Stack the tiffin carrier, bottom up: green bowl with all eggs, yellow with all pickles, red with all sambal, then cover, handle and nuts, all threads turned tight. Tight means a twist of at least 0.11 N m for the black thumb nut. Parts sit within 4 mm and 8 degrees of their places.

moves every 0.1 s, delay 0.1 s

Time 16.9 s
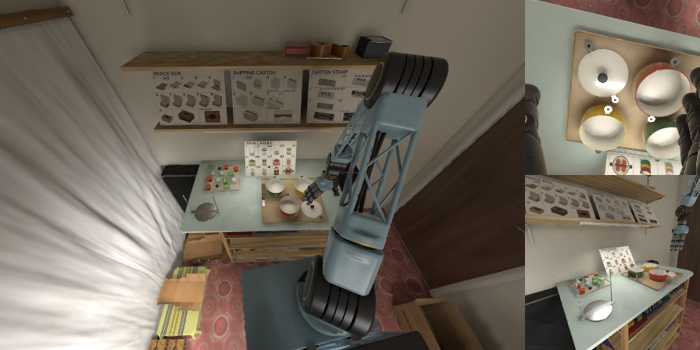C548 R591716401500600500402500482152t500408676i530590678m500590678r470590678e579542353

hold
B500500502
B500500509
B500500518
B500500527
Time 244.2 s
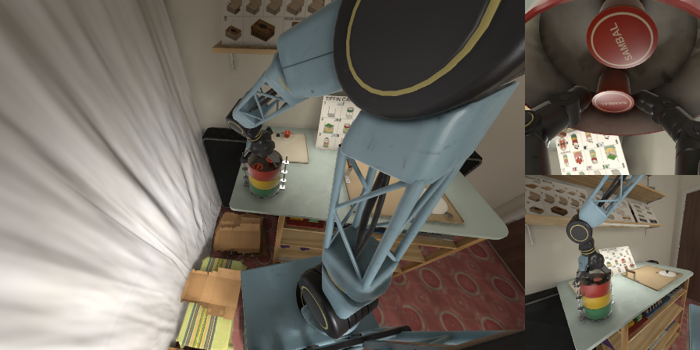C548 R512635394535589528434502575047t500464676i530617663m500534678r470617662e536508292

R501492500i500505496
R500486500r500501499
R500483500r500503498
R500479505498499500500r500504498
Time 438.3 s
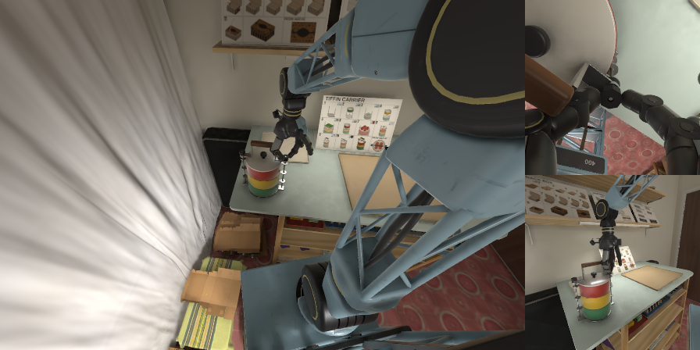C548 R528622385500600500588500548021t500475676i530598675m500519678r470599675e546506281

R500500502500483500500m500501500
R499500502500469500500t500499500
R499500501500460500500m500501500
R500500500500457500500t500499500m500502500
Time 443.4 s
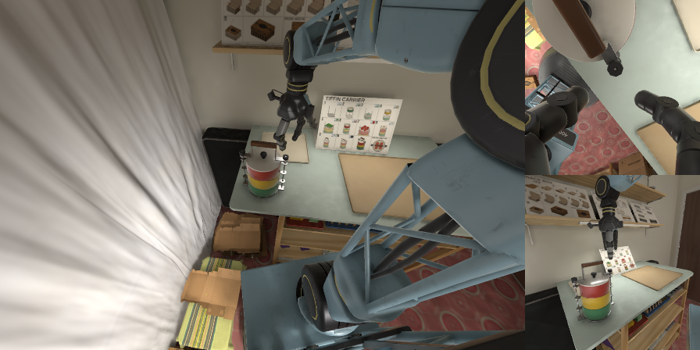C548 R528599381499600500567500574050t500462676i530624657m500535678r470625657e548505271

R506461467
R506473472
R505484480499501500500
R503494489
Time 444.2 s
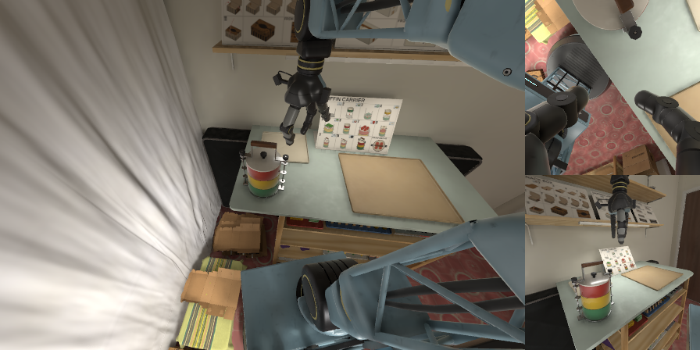C548 R531583367499600500568500573050t500462676i530624657m500535678r470625657e550506253

hold
hold
hold
hold
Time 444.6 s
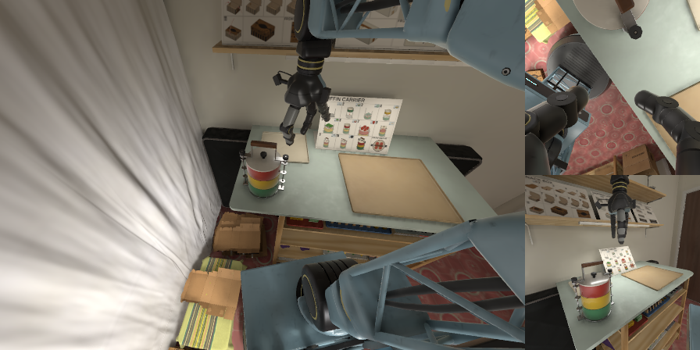C548 R531583367499600500568501573050t500462676i530624657m500535678r470625657e550506254

hold
hold
hold
hold
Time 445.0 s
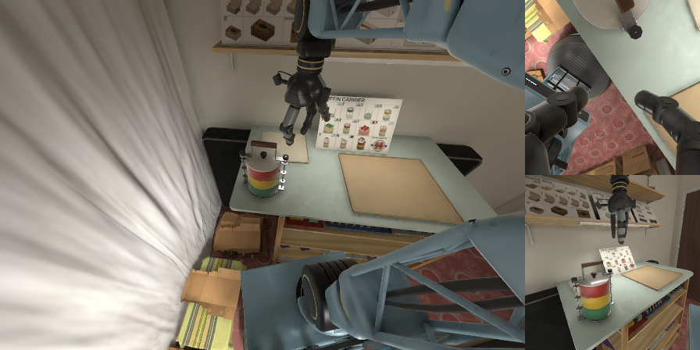C548 R531583367499600500568501573050t500462676i530624657m500535678r470625657e550506254

done
